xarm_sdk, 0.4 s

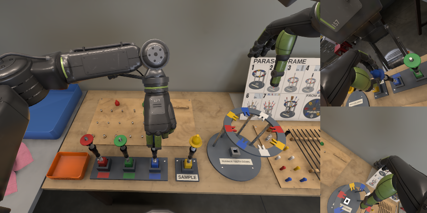R 423 -254 411, 0 0 -100, 100 0 0, 96, tips 15 -12 123, 21 106 124, 4 106 125, -13 107 122, -28 104 102. L 325 15 239, 0 0 -100, 100 10 0, 20, tips 16 -29 125, 24 -65 125, 6 -63 125, -10 -43 56, -22 -42 51. Base. Head 0 49. Camera 101 -3 629, 66 0 -75, 0 -100 0
right.set_servo_cartesian([422.6, -254.2, 411.5, -179.9, -0.1, 89.9])
right.set_gripper_position(850)
right.move_thumb(14.9, -12.0, 123.1)
right.move_index(21.1, 105.7, 124.2)
right.move_middle(3.9, 106.3, 125.3)
right.move_ring(-12.6, 106.7, 121.6)
right.move_little(-28.2, 104.4, 102.2)
left.set_servo_cartesian([324.9, 15.4, 238.7, -179.8, 0.2, 95.6])
left.set_gripper_position(178)
left.move_thumb(15.9, -28.8, 124.5)
left.move_index(23.9, -64.6, 125.0)
left.move_middle(6.0, -63.3, 125.2)
left.move_ring(-10.1, -43.3, 55.8)
left.move_little(-21.9, -41.7, 50.8)
base.move(0.0, 0.0, 0.0)
head.move(-0.1, 48.7)

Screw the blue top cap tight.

right.set_servo_cartesian([422.6, -253.2, 411.7, -179.9, 0.0, 89.9])
left.set_servo_cartesian([325.3, 16.3, 238.7, -180.1, 0.0, 95.9])
left.set_gripper_position(255)
left.move_thumb(15.9, -24.8, 124.5)
left.move_index(23.9, -68.6, 124.9)
left.move_middle(6.1, -69.3, 125.1)
left.move_ring(-10.1, -43.3, 58.8)
left.move_little(-21.9, -40.7, 51.8)
base.move(-0.1, 0.0, 0.0)
